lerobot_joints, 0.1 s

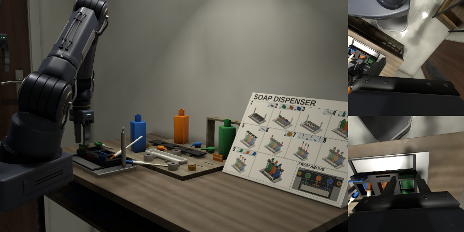R joints -21 50 1 98 -29 43 73, 455 -36 854, 0 0 -100, 48 88 0, 54. L joints -25 -8 -8 110 -20 84 20, 311 231 1123, 0 0 -100, 0 100 0, 110. Torso joints 519. Base. Camera -790 -903 1192, 92 37 -16, 37 -93 0
{"right_j1.pos": -21.2, "right_j2.pos": 50.2, "right_j3.pos": 0.9, "right_j4.pos": 97.9, "right_j5.pos": -28.7, "right_j6.pos": 43.5, "right_j7.pos": 73.2, "right_grip.pos": 49, "left_j1.pos": -24.7, "left_j2.pos": -8.0, "left_j3.pos": -8.4, "left_j4.pos": 109.9, "left_j5.pos": -20.5, "left_j6.pos": 84.4, "left_j7.pos": 19.7, "left_grip.pos": 100, "t1.pos": 519.0, "forward.pos": 0.0, "left.pos": 0.0, "turn_left.pos": 0.0}

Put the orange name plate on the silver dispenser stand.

{"right_j1.pos": -21.3, "right_j2.pos": 45.3, "right_j3.pos": 1.9, "right_j4.pos": 98.1, "right_j5.pos": -27.2, "right_j6.pos": 47.9, "right_j7.pos": 71.6, "right_grip.pos": 52, "left_j1.pos": -24.8, "left_j2.pos": -8.0, "left_j3.pos": -8.4, "left_j4.pos": 109.9, "left_j5.pos": -20.5, "left_j6.pos": 84.4, "left_j7.pos": 19.7, "left_grip.pos": 100, "t1.pos": 519.1, "forward.pos": 0.1, "left.pos": -0.1, "turn_left.pos": 0.0}
